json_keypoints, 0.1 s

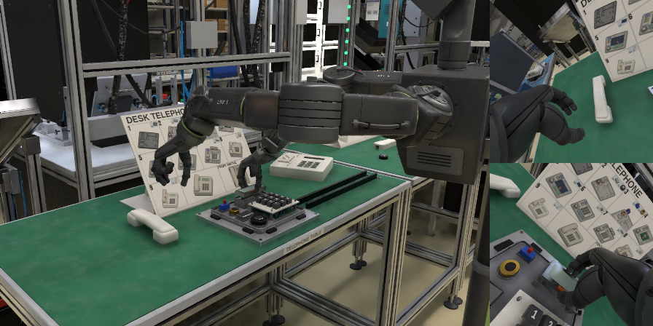R 522 102 68, 0 -1 -100, 98 -21 0, 31, tips 13 17 104, 20 60 105, 5 61 105, -8 35 47, -18 35 43. L 542 399 171, -1 -2 -100, -97 -26 1, 31, tips 13 -17 104, 20 -61 105, 5 -62 105, -8 -34 56, -18 -33 50. Base. Camera -105 1139 506, 51 -81 -29, -85 -53 0
{"right": {"points": [522.0, 102.8, 187.6, 497.1, 107.0, 67.5, 547.1, 96.0, 67.6], "thumb": [13.2, 16.9, 104.3], "index": [20.1, 60.5, 105.3], "middle": [5.3, 60.8, 105.3], "ring": [-8.1, 35.1, 47.0], "little": [-18.5, 35.0, 42.6]}, "left": {"points": [542.7, 402.3, 291.0, 516.8, 392.9, 171.4, 566.6, 406.0, 170.7], "thumb": [12.6, -17.4, 104.4], "index": [20.2, -61.3, 105.3], "middle": [5.5, -61.5, 105.3], "ring": [-8.5, -33.8, 55.5], "little": [-18.3, -32.6, 50.3]}, "base": [0.0, 0.0, 0.000]}

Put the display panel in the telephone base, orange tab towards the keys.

{"right": {"points": [523.0, 102.5, 185.8, 505.8, 104.1, 65.6, 541.2, 96.3, 65.9], "thumb": [14.6, 32.8, 100.5], "index": [19.1, 51.9, 103.6], "middle": [5.0, 53.3, 103.3], "ring": [-8.2, 34.3, 47.6], "little": [-18.2, 35.0, 42.6]}, "left": {"points": [542.7, 402.1, 291.1, 516.8, 392.7, 171.5, 566.6, 405.9, 170.8], "thumb": [12.7, -17.3, 104.4], "middle": [5.5, -61.6, 105.3], "ring": [-8.5, -33.8, 55.3], "little": [-18.2, -32.5, 50.3]}, "base": [-0.1, 0.0, 0.000]}
